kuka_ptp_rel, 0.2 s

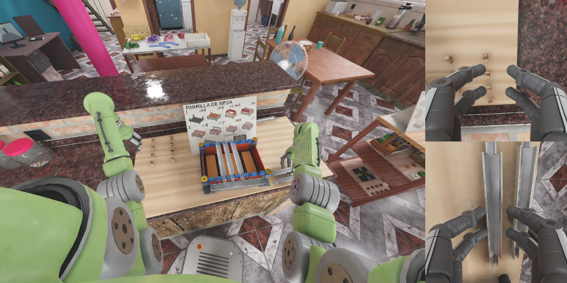R joints 13 17 61 11 130 123 -79, 545 -337 963, -20 -8 -98, -90 -38 21, 28, tips 19 -22 147, 18 22 147, -18 22 147, -18 -22 147. L joints 37 -5 89 34 70 -159 -40, 439 464 1114, 0 0 -100, -29 96 0, 29, tips 19 22 147, 18 -22 147, -18 -22 147, -18 23 146. Torso joints 825. Base. Camera 109 14 1666, 62 11 -78, 17 -99 0

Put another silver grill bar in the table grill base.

R: PTP_REL {A1 -0.03, A2 0.15, A3 -1.28, A4 0.51, A5 0.60, A6 -1.00, A7 0.70}
R: GRIP(28.2)
L: PTP_REL {A1 0.05, A2 -0.11, A3 0.10, A4 0.04, A5 0.04, A6 -0.02, A7 -0.02}
L: GRIP(28.3)
